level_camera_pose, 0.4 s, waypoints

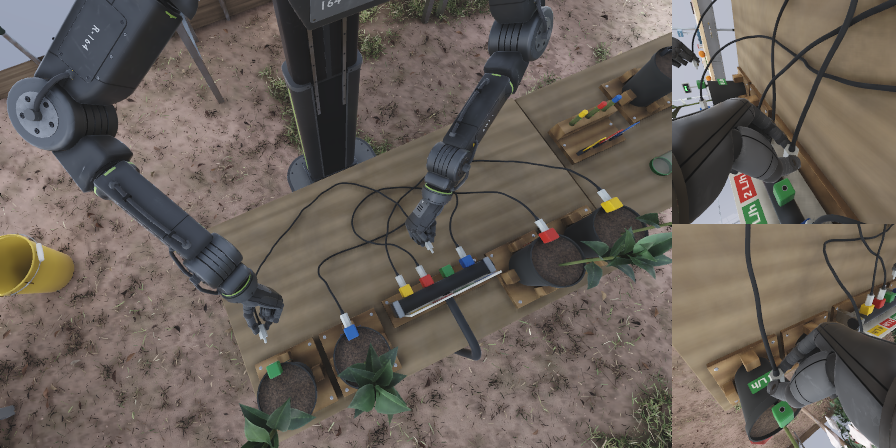R -164 658 -22, -10 56 -82, 72 61 33, 3, tips 13 28 104, 13 50 105, 6 38 52, -9 35 47, -18 35 43. L 203 738 173, 40 70 -59, 90 -17 41, 2, tips 14 -29 104, 14 -50 105, 5 -38 52, -9 -36 47, -18 -35 43. Base. Camera 809, -2 96 28, 100 2 0
R459665244490556418572561533003t500500500i500500500m500500500r500500500l500500500 L551685293540570441590483541002t500500500i500500500m500500500r500500500l500500500 B500500500

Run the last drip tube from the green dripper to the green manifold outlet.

R460664242490556418572561533000t501519493i503483493r501499501l501499501 L553684291541570441590483541000t500482493i503518493m500500501r500501500l501501501 B501500499
